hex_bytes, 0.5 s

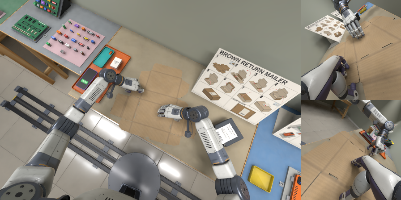R 125 830 159, -2 100 1, -96 -2 29, 96, tips 15 -9 123, 21 106 124, 4 106 125, -13 107 122, -28 104 102. L -78 845 321, 13 99 0, -99 13 8, 30, tips 16 -15 107, 16 -78 107, 6 -43 74, -10 -40 66, -21 -39 59. Base. Camera 1645, 2 95 31, 100 -2 0

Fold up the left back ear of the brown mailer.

8008008008008008000008008008008008008008008008008008008008008008008087A36C37D67FD801B52800800800800800800800800800800800800800800800800800800
